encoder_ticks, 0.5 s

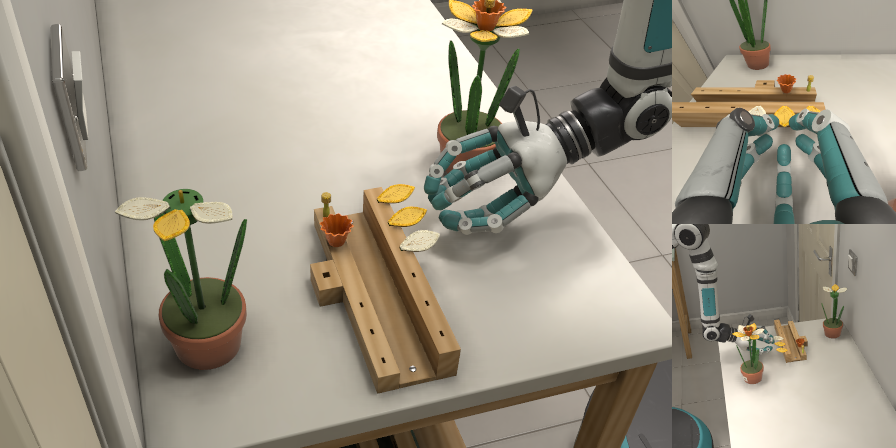R joints 21 67 116 -20 -69 143, 620 -128 63, 91 0 -41, -34 -58 -74, 30, tips 0 -23 147, 22 -7 147, 14 19 147, -13 18 147, -22 -7 146. Torso joints 807. Base. Camera 945 543 704, -20 -71 -68, -96 27 0
2288,2814,3372,1815,1262,3673,30,0,-23,147,22,-7,147,14,19,147,-13,18,147,-22,-7,146,807,0,0,2048

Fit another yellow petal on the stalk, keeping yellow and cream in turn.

2277,2821,3343,1823,1281,3682,29,0,-22,147,22,-8,146,13,18,147,-13,18,146,-22,-7,146,807,0,0,2048
